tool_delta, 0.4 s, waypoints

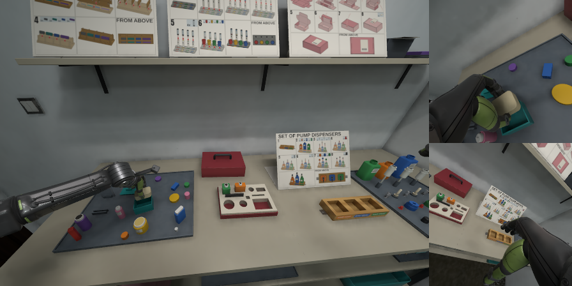R 383 142 158, 0 100 -1, 17 1 99, 96, tips 15 -12 123, 21 106 124, 4 106 125, -13 107 122, -28 104 102. L -325 514 447, 1 100 0, 39 -1 -92, 39, tips 15 -20 124, 23 -74 125, 6 -74 125, -10 -42 57, -22 -41 51. Base. Head 10 30. Camera 606, 0 50 86, 100 0 0

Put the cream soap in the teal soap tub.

R500502500500500500500t500500500i500500500r500500500 L492520508498501504485t501486497i499507498m500507498r500500500l500499499 B500500500
